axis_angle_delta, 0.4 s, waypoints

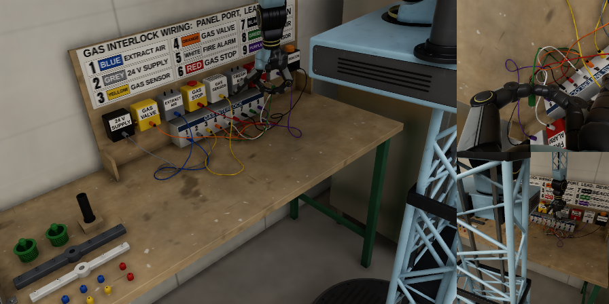R 607 -148 188, 6 -5 -100, 86 52 3, 0, tips 0 -13 157, 30 126 155, 0 9 160, -30 124 157. Base. Camera -261 834 757, 65 -55 -53, -69 -72 -9

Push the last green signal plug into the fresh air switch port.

position: 5.6 -2.2 -0.1; rotation: 0.15 -0.06 0.99 33.2; thumb: 0.0 0.5 -0.3; index: 0.0 0.0 0.0; middle: 0.0 -0.8 -0.5; ring: 0.0 0.3 -0.3
base: 0.0 0.0 0.0
